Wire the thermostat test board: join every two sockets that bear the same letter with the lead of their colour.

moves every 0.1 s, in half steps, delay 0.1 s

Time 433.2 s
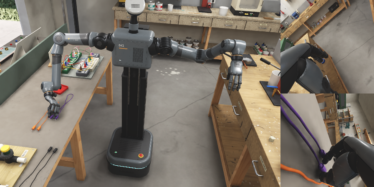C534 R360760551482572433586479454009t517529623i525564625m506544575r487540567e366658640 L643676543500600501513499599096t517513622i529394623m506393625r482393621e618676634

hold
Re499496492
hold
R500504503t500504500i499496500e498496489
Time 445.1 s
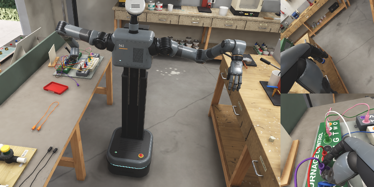C534 R342749733430571510532518593000t514535623i524557625m506545564r486543557e369642652 L644676543500600501513499599096t517513622i529394623m506393625r482393621e618676634

Rt503495501i501505500m500499510r500498507
Rt503494501i501505500r500499507
Ri500505500
Ri500502500
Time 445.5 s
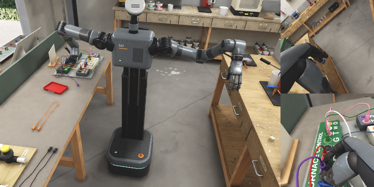C534 R341750733431571510532518593006t517530624i525563625m506544574r487540565e369642652 L643676543500600501513499599096t517513622i529394623m506393625r482393621e618676634

Rt500499500m500500501
Ri500499500
hold
R500494500t499500500
R500484500
R497476500
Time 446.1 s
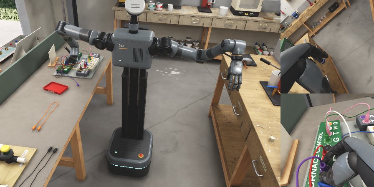C534 R341749733431571510532518593008t517529624i525563625m506543575r487540567e369642652 L643676543501600501513499599096t517513622i529394623m506393625r482393621e618676634

R497472500503500500500
R497478500
R498488499
R500498500
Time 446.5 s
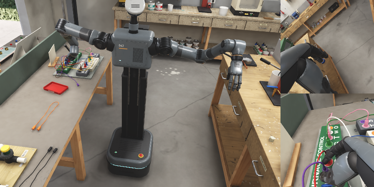C534 R341744733431571511532517593007t516529624i525563625m506543575r487541567e369638651 L643676543500600501513499599096t517513622i529394623m506393625r482393621e618676634

hold
hold
Rt500506500i499495500
R500500503
R500502503t500506500i499495500
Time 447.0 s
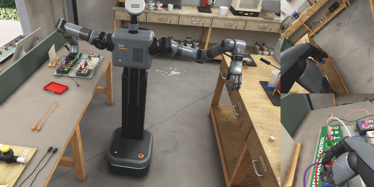C534 R341744733431571511532517593004t516532624i525561625m506543575r487541567e369638651 L643676543500600501513499599096t517513622i529394623m506393625r482393621e618676634

Rt500505500i499495500
R500504500t500501500i499495500
Ri499494500
R500506500t500503499i500497499
